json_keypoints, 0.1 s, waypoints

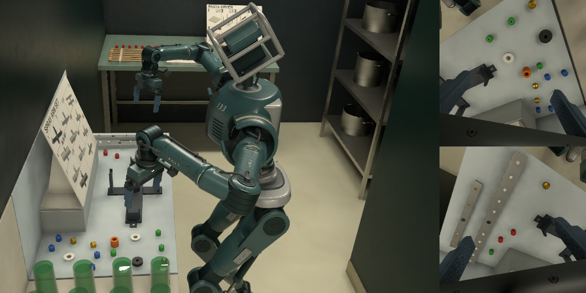R 382 -306 206, 12 11 -99, -68 73 0, 110. L 381 317 206, 12 -11 -99, 66 75 0, 110. Base. Camera 337 1467 1043, -13 -86 -50, -99 12 6
{"right": {"points": [367.7, -319.3, 324.9, 425.8, -354.0, 206.4, 337.6, -258.5, 206.5]}, "left": {"points": [366.8, 329.8, 324.0, 424.2, 365.2, 205.3, 337.9, 267.9, 205.9]}, "base": [0.0, 0.0, 0.000]}

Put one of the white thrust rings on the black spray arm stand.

{"right": {"points": [365.8, -319.3, 325.4, 424.5, -354.0, 207.2, 336.4, -258.5, 206.8]}, "left": {"points": [366.8, 329.4, 324.8, 424.4, 364.8, 206.3, 338.2, 267.5, 206.6]}, "base": [23.9, 5.6, 0.001]}
